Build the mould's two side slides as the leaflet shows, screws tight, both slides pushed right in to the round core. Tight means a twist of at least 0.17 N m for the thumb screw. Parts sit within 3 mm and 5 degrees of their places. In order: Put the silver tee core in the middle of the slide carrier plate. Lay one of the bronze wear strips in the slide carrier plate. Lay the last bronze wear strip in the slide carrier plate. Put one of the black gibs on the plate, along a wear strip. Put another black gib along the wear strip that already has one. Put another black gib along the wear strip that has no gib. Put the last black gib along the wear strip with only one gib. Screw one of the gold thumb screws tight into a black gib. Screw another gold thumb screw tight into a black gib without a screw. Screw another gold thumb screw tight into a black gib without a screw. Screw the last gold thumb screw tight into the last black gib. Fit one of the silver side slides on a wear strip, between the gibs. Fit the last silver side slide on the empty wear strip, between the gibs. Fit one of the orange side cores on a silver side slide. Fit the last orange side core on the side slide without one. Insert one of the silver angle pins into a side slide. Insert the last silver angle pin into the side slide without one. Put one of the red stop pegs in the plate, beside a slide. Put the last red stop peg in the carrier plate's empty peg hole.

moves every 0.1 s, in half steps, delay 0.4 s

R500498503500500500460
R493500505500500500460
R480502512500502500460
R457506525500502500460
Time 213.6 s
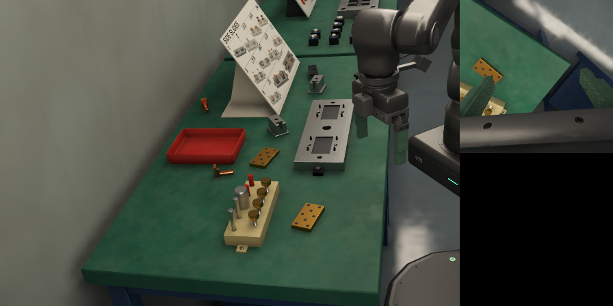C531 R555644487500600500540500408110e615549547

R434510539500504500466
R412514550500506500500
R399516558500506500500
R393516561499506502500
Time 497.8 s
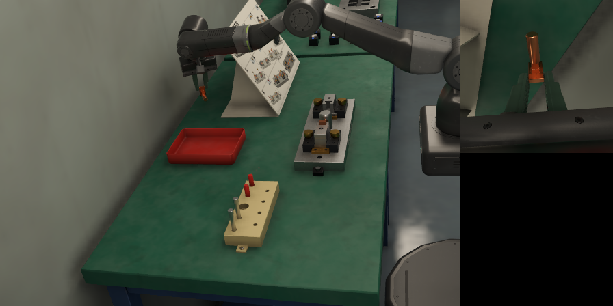C531 R450683684491594533403499477019e537616623

R526396431500506500500
R529404424500506500500
R535414416500506500500
R542420408500508500500
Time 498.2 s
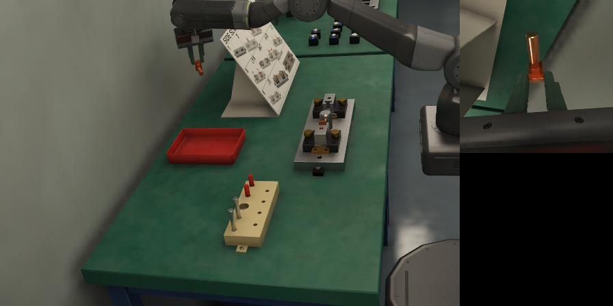C531 R452658676492594533402499478019e541604618

R549428406498510499500
R553438404498510499500
R561448403500510500500
R569454402500510500500
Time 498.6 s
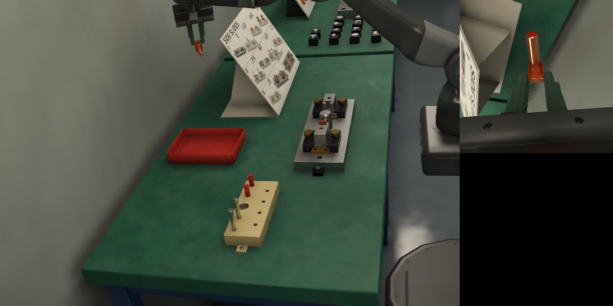C531 R458637660493594534402499482019e548589609

R579462407498512499500
R586472413498514499500
R598484424498514499500
R607492434498516499500
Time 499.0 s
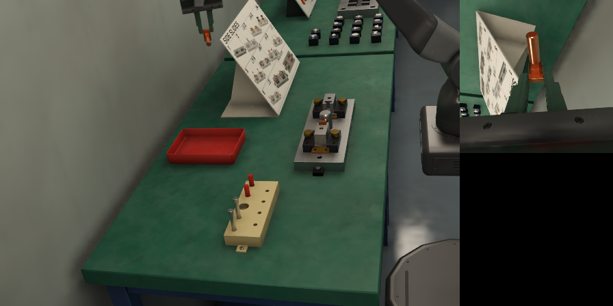C531 R468624639495594534401499490019e561574598

R614502452498516499500
R620514470500516500500
R621530491500516500500
R619540507498516499500
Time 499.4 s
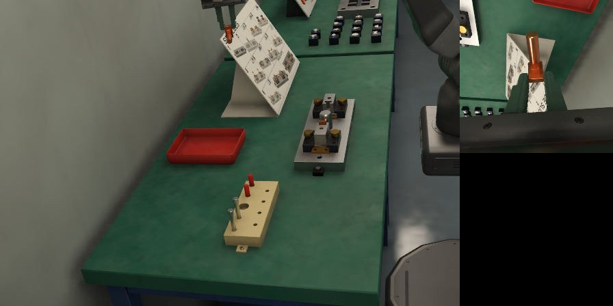C531 R487618619499594535400499499019e579561590

R611554521498514499500
R601566531498512499500
R588578536500510497500
R577586538500508500500
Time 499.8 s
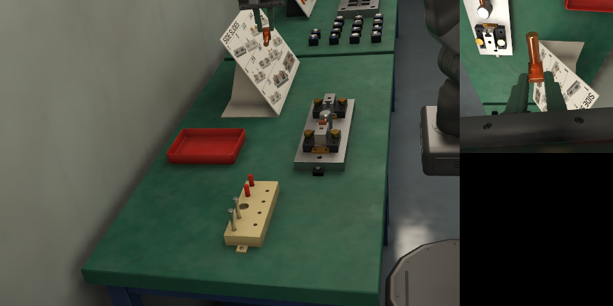C531 R512621612502594535401499511019e601551589

R563598537500506500500
R551606532500506500500
R534610524
R522608517500502500500
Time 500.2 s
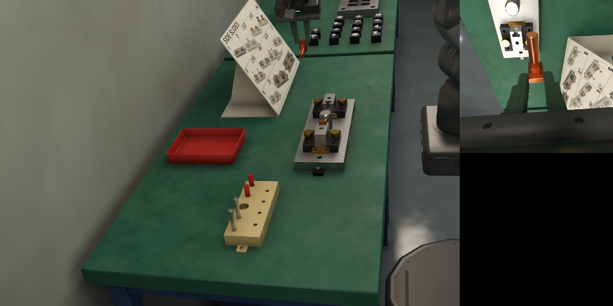C531 R534636617507594534402500520019e615547592

R514592508
R508570503
R504546501
R502526501
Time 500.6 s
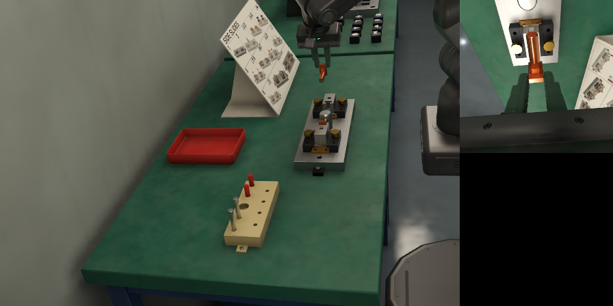C531 R545659624508594533403499524019e612548593

R503512500
hold
R500498500
hold
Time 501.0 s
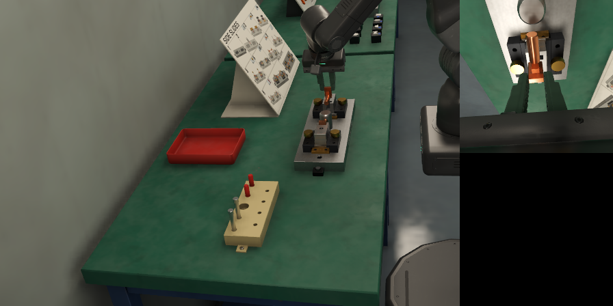C531 R547675626508594533403500525019e601551593

hold
hold
hold
R500500500
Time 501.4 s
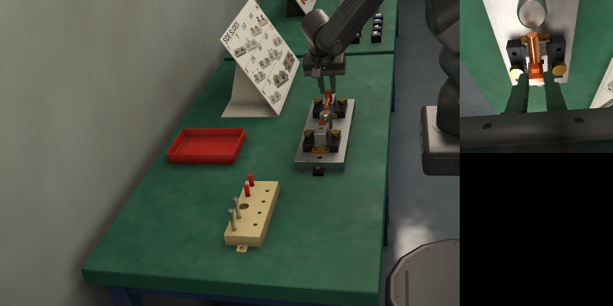C531 R547677626508594533403500525019e599551593

hold
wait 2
R500498503485500493500
R500498503471500488500
R499502504471500488500
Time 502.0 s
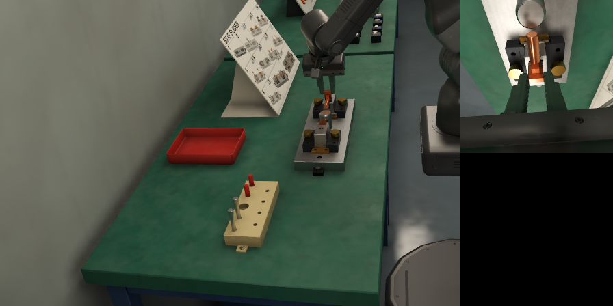C531 R547677626508594533403500525019e599552593

R499504504480498490500
R500504503489498494500
hold
R502500501
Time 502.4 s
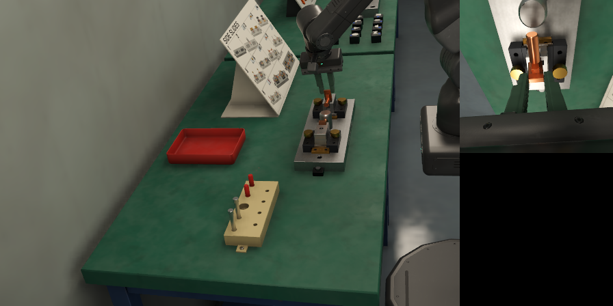C531 R547677626513597520403508524019e598552595

R500502503
R499502504503500500500
R500504503506502502500
R503504500515502507500
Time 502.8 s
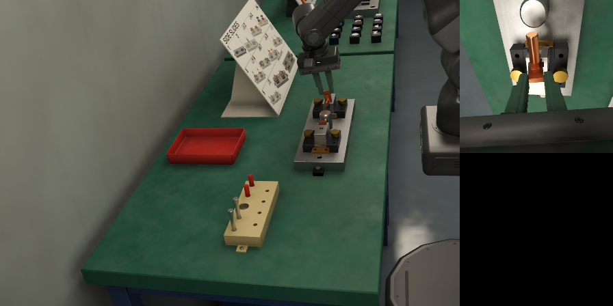C531 R546678627517598514403513523019e595553597

R505502497523500510500
R505502494524500511500
R503502492521500512500
hold
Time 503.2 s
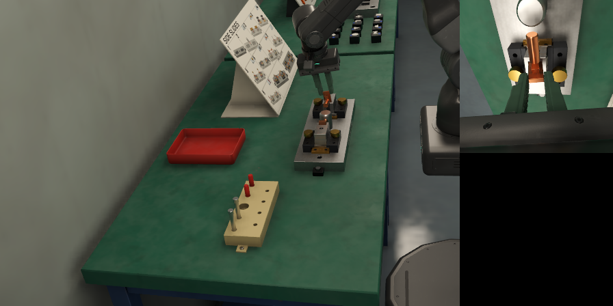C531 R546679627516597517404511524019e595553597

R501500498503500502500
hold
hold
R503504500
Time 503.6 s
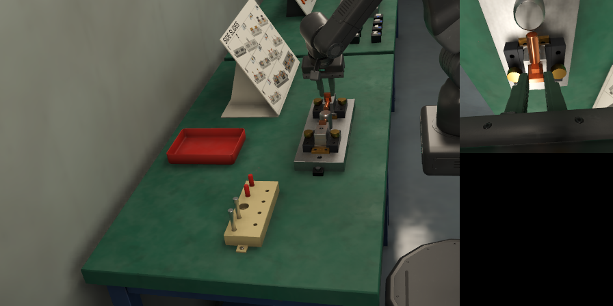C531 R547679626509594533403500525019e597552593

R503512500
R503516500
R502514501
R502512501
R501508498
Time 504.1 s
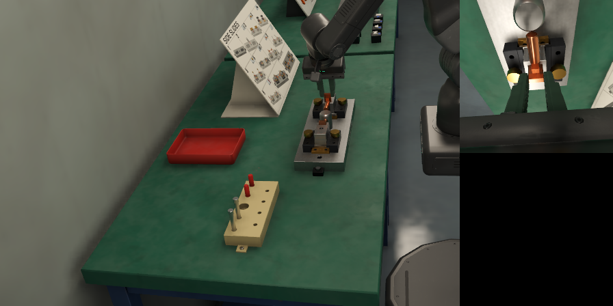C531 R547680626508594533403499525019e596553593

R501502496
R499498494
R499498494
hold
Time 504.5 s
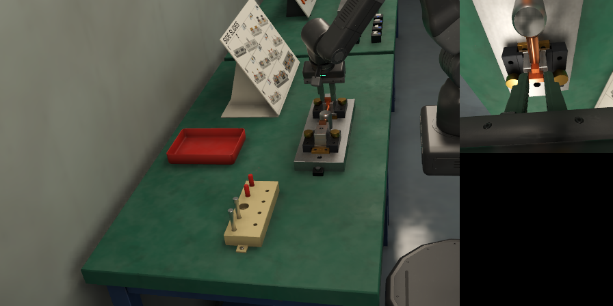C531 R547683626508594533403500525019e593554593

hold
R500500497499502502514
R500500497499502502512
hold
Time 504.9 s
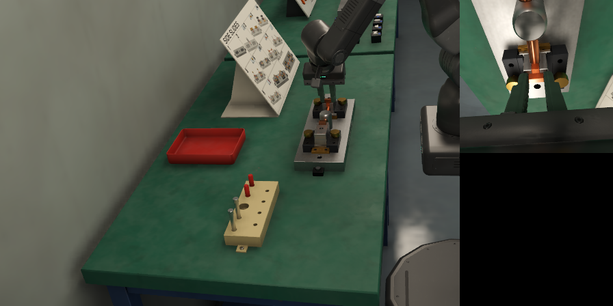C531 R547684626508594534403500525019e593554593

hold
hold
hold
R503498500
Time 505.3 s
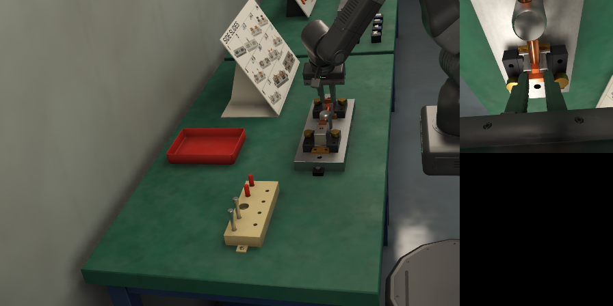C531 R547684625508594534403499526019e593554593

R502488497
R500476490500500500496
R493464477498500499500
R482456461
R465456434496500502500
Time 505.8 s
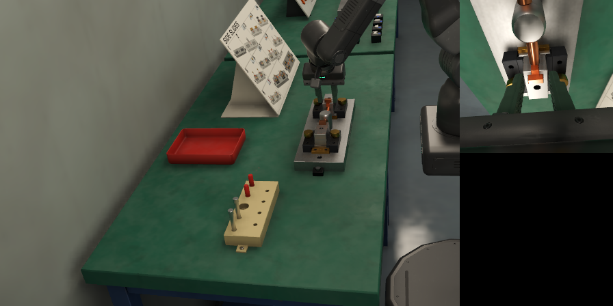C531 R546684625508594533403499526031e593554593

R452462412493500502500
R444468400490500503500
R439476396489500501500
R438482395489500501500
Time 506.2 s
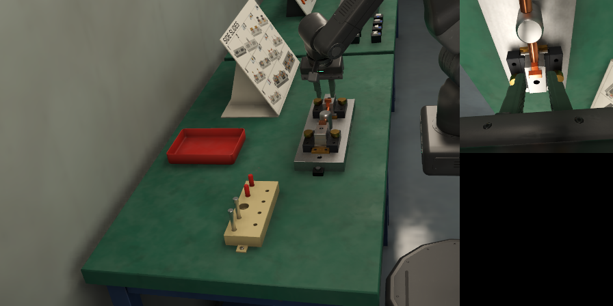C531 R544677620508594533403500526027e598552591

R436488394490498503500
R436490394490498503500
R436492394489500501500
R436494394489500501500
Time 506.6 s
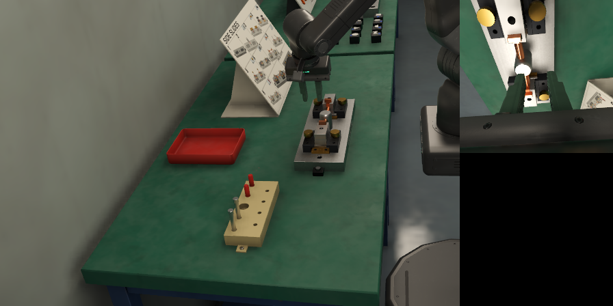C531 R532669599506596527403499526027e597552585

R438496395489500504500
R438496395489500504500
R438498395488500503500
R436502394488500503500
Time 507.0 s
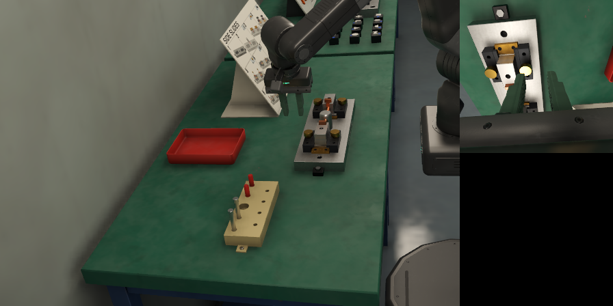C531 R518667576505598520403500525027e589557577

R435504395490500503500
R436508397490500503500
R438512398489500504500
R441520403489500504500
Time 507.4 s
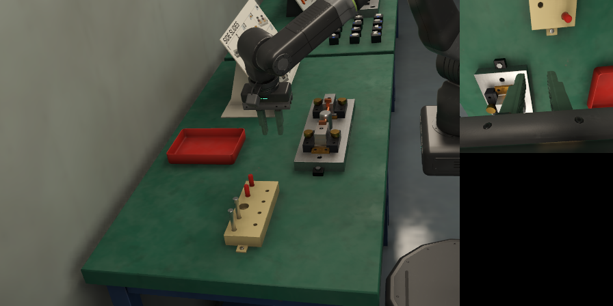C531 R503666553503599513403500525027e580564567

R448530414490500503500
R464538439493500502500
R479540466496500502500
R491532488
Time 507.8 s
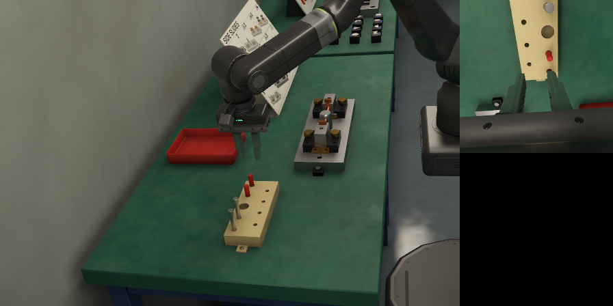C531 R489668530501600506403500525027e569576556

R498524499
R502512501499500502500
hold
hold
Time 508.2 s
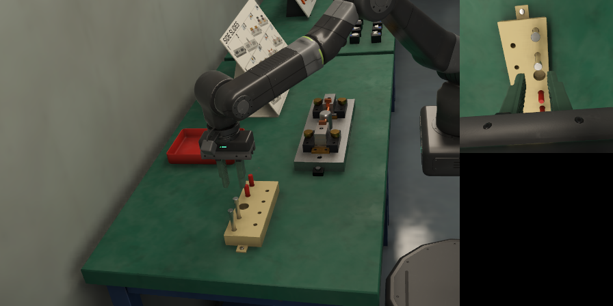C531 R480676516500600501403500525027e561587548

hold
hold
hold
R502496504
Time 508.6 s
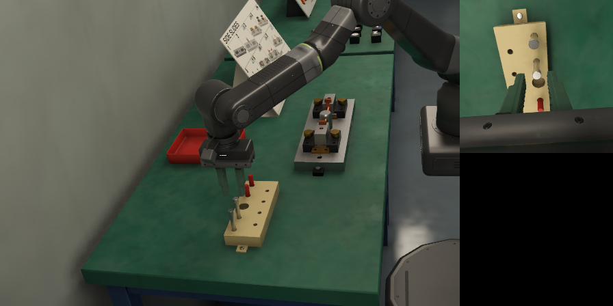C531 R479679515500600501403500525027e560589547

hold
R503496502
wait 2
R503510502
R502522504
R502526504498500499500
R503524502
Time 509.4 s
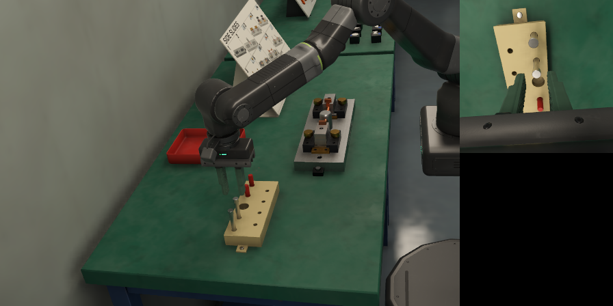C531 R479679515500600501403500525027e561589548

R503520502
R502512501
R502504501
hold
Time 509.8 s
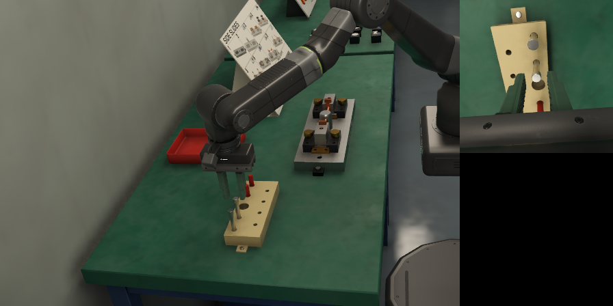C531 R479683516500600500403500525027e560590547

hold
R502498501500500500473
hold
hold
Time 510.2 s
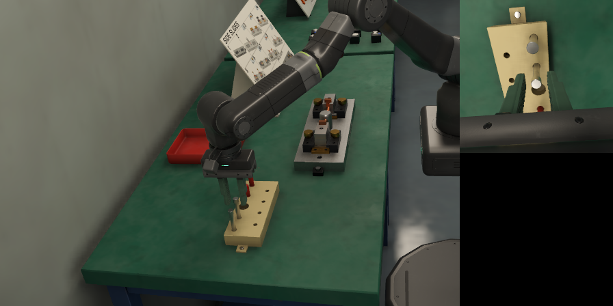C531 R479687516500600500403500525027e559591547

hold
hold
hold
hold
hold
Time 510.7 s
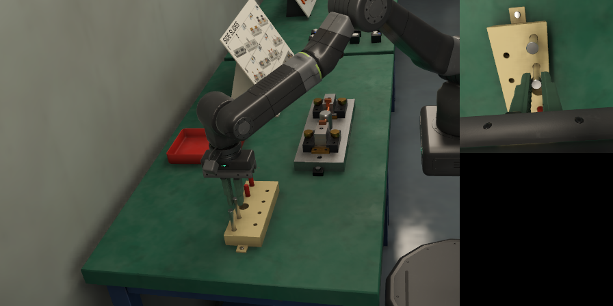C531 R479687516501600500403501525012e559591547

R503486502
R503476502
R502468501
R502468501
R502466501
R505462507
R514452518500492503500
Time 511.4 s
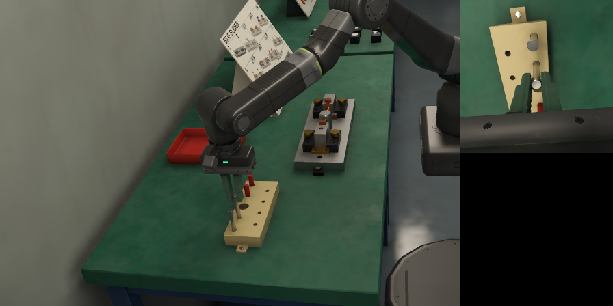C531 R479683516500600500403500525012e559590547

R526444538499484504500
R545444563499472507500
R560450585498462509500
R569458597497458510500
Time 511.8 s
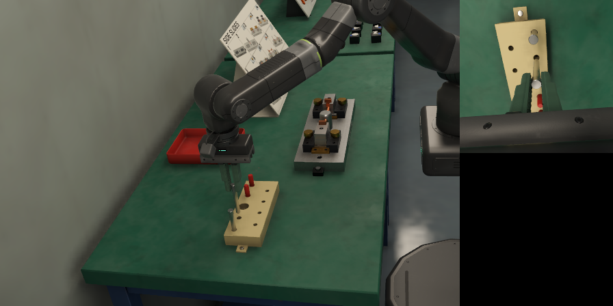C531 R480676517500600500403500524012e561588548

R571468601497456510500
R572474602497454510500
R573478601497454508500
R573480601494454508500
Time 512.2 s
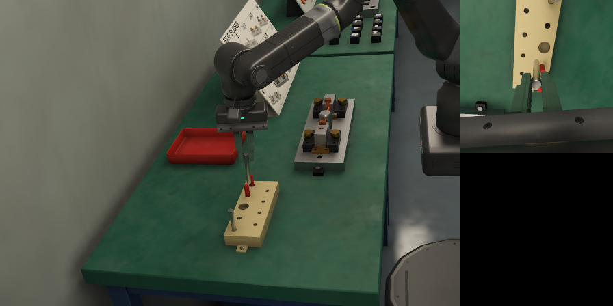C531 R490665531494600498400494501012e572572558

R575484602494454508500
R577486603494454508500
R576490601492454507500
R576494601491452505500
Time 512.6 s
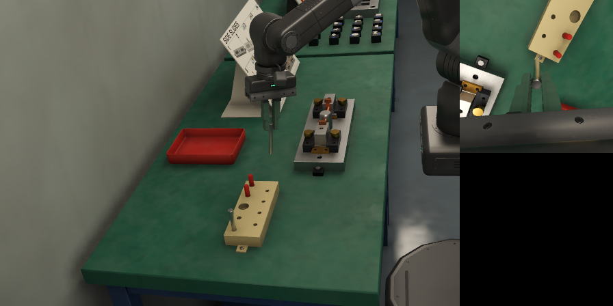C531 R506660553488599492407486467012e590557573

R576500598492452504500
R570510588492456504500
R561522571493462502500
R541532545494472501500
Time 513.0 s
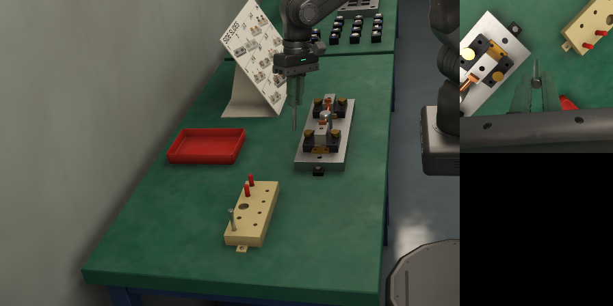C531 R523658575486597481425477438012e606550586

R522538520497482500500
R509534505
R502524497
R500512497
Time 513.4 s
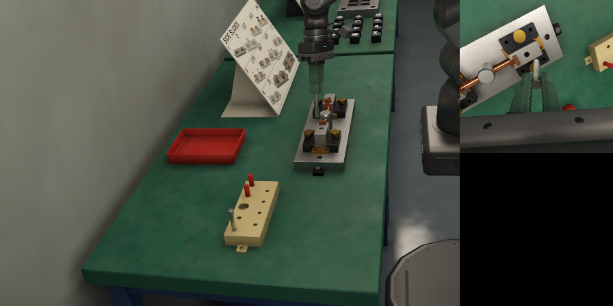C531 R537661592490595471448471420012e615548593

hold
hold
R501498498
hold
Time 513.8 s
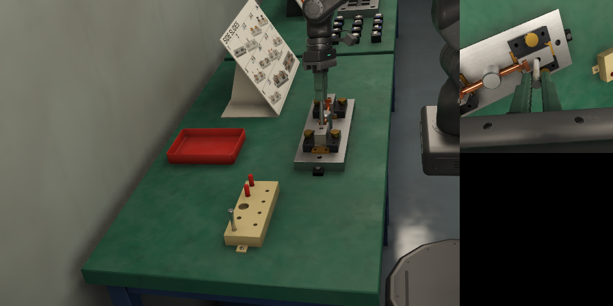C531 R539667593492595470452470418012e610548594

R500500497
R498504496
R498506496
R500506497
R501506498
